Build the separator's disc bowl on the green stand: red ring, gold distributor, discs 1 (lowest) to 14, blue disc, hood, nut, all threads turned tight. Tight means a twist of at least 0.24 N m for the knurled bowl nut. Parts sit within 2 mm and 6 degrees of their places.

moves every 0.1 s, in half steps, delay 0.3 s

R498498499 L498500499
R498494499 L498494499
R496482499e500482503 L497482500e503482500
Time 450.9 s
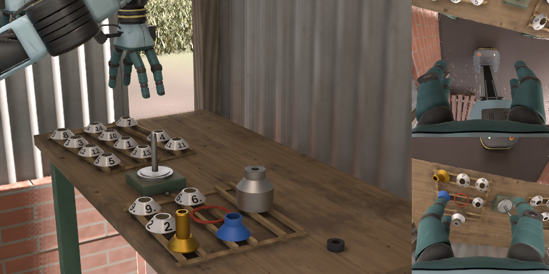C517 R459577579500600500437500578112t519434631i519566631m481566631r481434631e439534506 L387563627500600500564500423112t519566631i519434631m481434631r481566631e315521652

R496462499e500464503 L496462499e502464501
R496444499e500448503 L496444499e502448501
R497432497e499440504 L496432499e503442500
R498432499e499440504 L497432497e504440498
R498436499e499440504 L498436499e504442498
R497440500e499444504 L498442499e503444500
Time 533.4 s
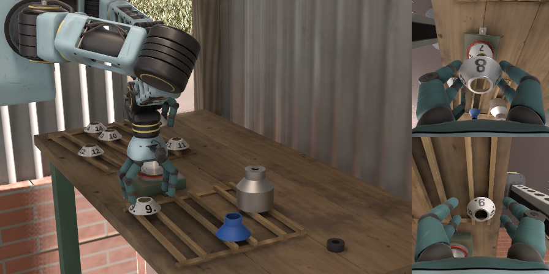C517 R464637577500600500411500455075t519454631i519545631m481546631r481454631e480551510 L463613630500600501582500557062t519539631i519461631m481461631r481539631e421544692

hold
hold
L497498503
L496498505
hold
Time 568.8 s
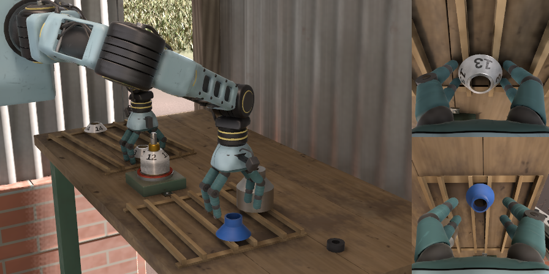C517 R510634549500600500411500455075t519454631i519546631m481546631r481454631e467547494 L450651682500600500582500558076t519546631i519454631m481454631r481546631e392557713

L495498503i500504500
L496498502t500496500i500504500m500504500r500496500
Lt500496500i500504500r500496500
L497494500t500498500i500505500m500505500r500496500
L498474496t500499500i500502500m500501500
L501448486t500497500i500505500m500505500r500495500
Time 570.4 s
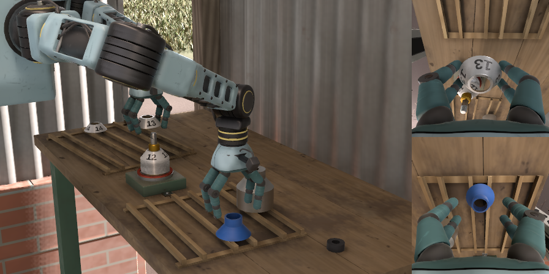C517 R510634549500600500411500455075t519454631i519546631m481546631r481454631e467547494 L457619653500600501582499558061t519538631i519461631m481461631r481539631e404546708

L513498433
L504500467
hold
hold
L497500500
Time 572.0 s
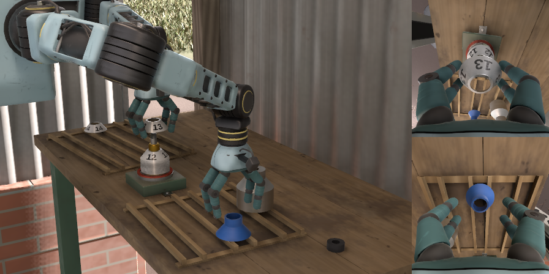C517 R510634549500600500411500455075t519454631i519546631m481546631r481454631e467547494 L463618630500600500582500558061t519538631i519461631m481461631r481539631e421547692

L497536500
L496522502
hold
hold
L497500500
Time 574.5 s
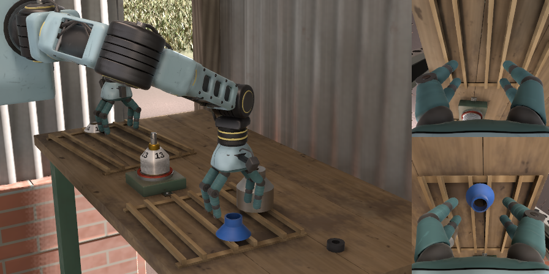C517 R510634549500600500411500455075t519454631i519546631m481546631r481454631e467547494 L431631692501600499582500558076t519546632i519454631m481455631r481546632e365547719

L418520666
L420518660
L430516639
L445512610
L464508569
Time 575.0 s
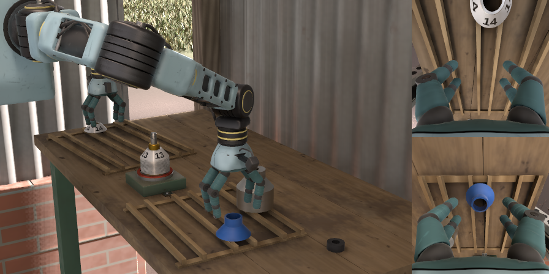C517 R510634550500600500411500455075t519454631i519546631m481546631r481454631e467547494 L415635725501600499582500558076t519546632i519454631m481455631r481546632e346547715

L481502536
hold
hold
hold
hold
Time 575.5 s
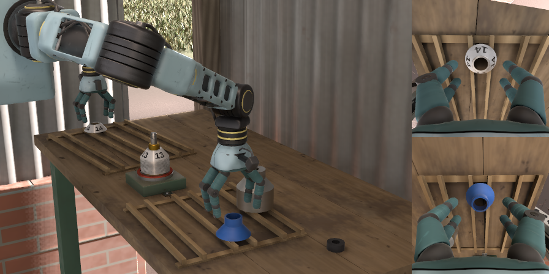C517 R510634550500600500411500455075t519454631i519546631m481546631r481454631e467547494 L405638745500600499582500558076t519546632i519454631m481455631r481546632e344547715

L497520500
L497540500
L499560502
L499566502
L497558500
L497544500
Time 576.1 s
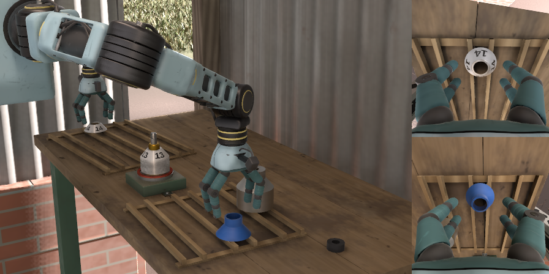C517 R510634550500600500411500455075t519454631i519546631m481546631r481454631e467547494 L405640746500600500582500558076t519546632i519454631m481455631r481546632e345548715

hold
L497512497
hold
L498500499
hold
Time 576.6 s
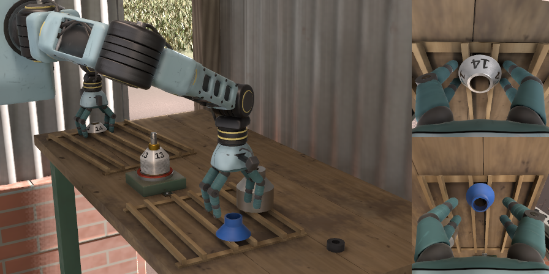C517 R510634550500600500411500455075t519454631i519546631m481546631r481454631e467547494 L405651746500600500582500558076t519546632i519454631m481455631r481546632e350550716

hold
Lt500496500i500505500m500504500r500496500
L497498500
hold
Lt500496500i500504500m500505500r500496500
Lt500496500i500503500
L497494497t500499500i500503500
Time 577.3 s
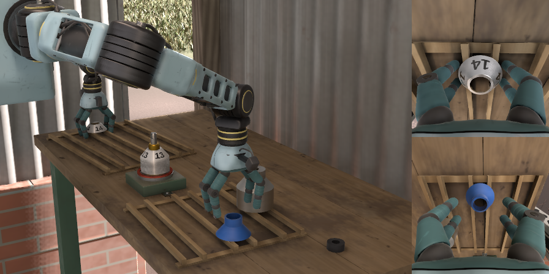C517 R510634550500600500411500455075t519454631i519546631m481546631r481454631e467547494 L405651746500600500582500558069t519543631i519458631m481457631r481543632e351550716

L501476493t500496499i500508499m500507499r500493499
L507454482t500496499i500508499m500507499r500493499
L525442448t500495499i500508499m500507499r500493499
L542440411t500497500i500505500m500504500r500496500
L558442379t500499500i500503500m500502500r500497500
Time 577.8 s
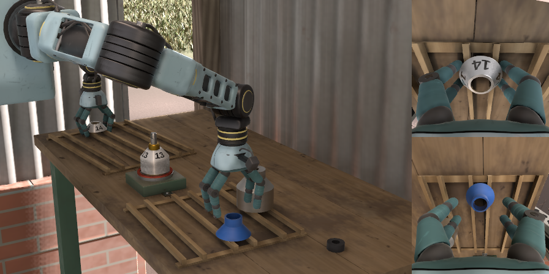C517 R510634550500600500411500455075t519454631i519546631m481546631r481454631e467547494 L405649746500600500582500558059t519539631i519463631m481463631r481538631e350550716

L568446361i500501500m500501500r500498500
L572448352r500499500
L575450346t500500501i500501500m500500501
L573450345i500501500e567494516
L573452345r500499500
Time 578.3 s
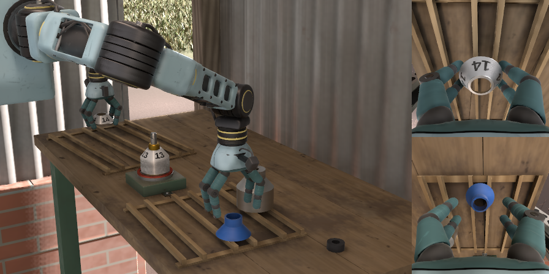C517 R510634550500600500411500455075t519454631i519546631m481546631r481454631e467547494 L415638726500600501582499558058t519538631i519464631m481464631r481538631e346548715

L572452347i500500501
L572452347m500500499r500499500
L573450345i500501500r500500501
L573450345t500500499r500500501
L572450347r500499500e644488476
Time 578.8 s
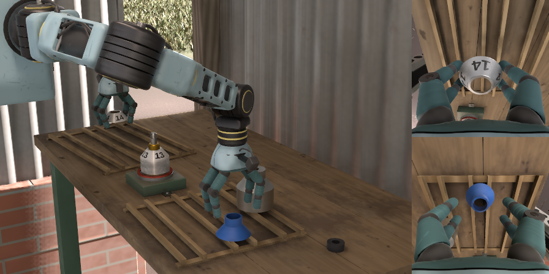C517 R510634550500600500411500455075t519454631i519546631m481546631r481454631e467547494 L430628696500600501582499558059t519539632i519463631m481463632r481538631e359547718

L572452347r500499500e650488460
L572452347e648488446
L573452345e648486430
L573460342
L572470347
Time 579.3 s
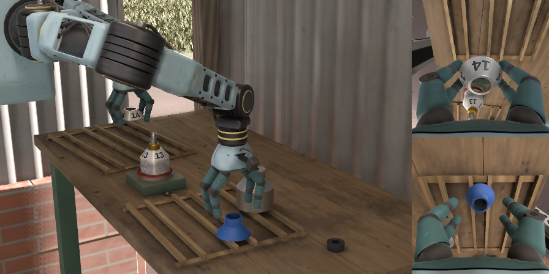C517 R510634549500600500411500455075t519454631i519546631m481546631r481454631e467546494 L446618665500600501582499558059t519539631i519463631m481462631r481539632e387546716

L561484366
L547496396
L527502436
L513504469
hold
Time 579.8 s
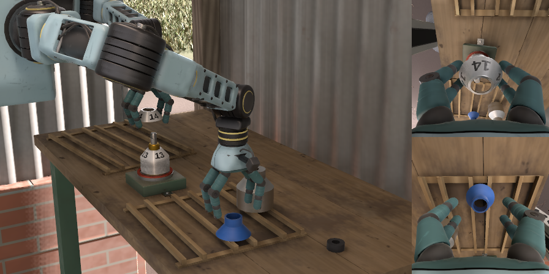C517 R510634549500600500411500455075t519454631i519546631m481546631r481454631e467547494 L460612636500600501582500558059t519539631i519463631m481462631r481539632e415544699

hold
L497500500498500499500
hold
L497498500
hold
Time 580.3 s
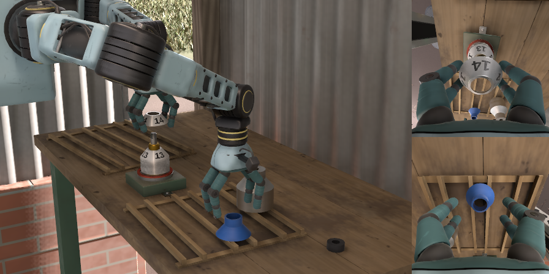C517 R510634549500600500411500455075t519454631i519546631m481546631r481454631e467547494 L463613630500600500582500558059t519539631i519463631m481462631r481539632e421546693

hold
hold
L497498503
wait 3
R497516500t500512500i500488500m500489500r500512500 L496518502
R497534500m500488500 L496538502
R497542500t500511500i500488500m500489500r500512500 L496562502
R499536502t500512500i500488500m500488500r500512500 L496576502
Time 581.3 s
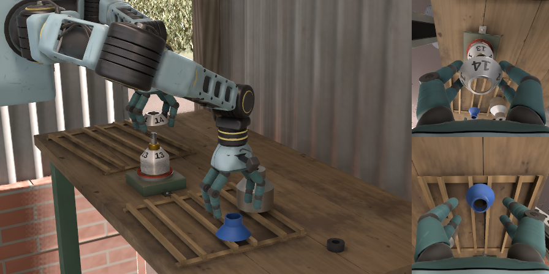C517 R510634549500600500411500455075t519454631i519546631m481546631r481454631e467547494 L463612630500600500582500558059t519539631i519463631m481462631r481539632e420545693

R499524502t500502500i500497500m500497500r500503500 L496576502
Rt500505499i500492499m500492499r500508499 L494566501
Rt500501500i500498500m500497500r500502500 L494550501
Rt500505499i500494499m500494499r500506499 L496536499
Rt500503500i500498500m500497500r500503500
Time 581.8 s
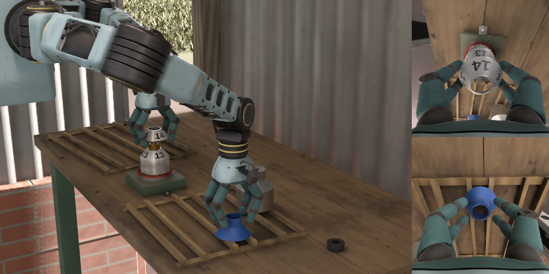C517 R510640549500600500411500455043t519471631i519530631m481531631r481470631e469548496 L463624630500600500582500558059t519539631i519463631m481462631r481539632e421551692

Rt500503499i500495499m500495499r500505499
Rt500499500i500500501m500500501r500499500 L499502502
Rt500500501m500500501r500499500
Rt500500501r500499501
hold
